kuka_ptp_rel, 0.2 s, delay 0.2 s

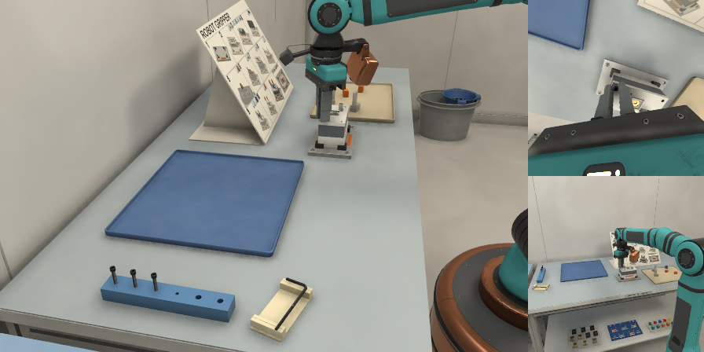R joints -23 -2 101 0 80 159, 591 224 88, 0 0 -100, 70 -72 0, 12. Camera 254 1189 495, 39 -78 -48, -90 -44 -2

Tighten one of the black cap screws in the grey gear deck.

PTP_REL {A1 0.00, A2 -0.08, A3 -0.85, A4 0.00, A5 0.96, A6 -0.86}
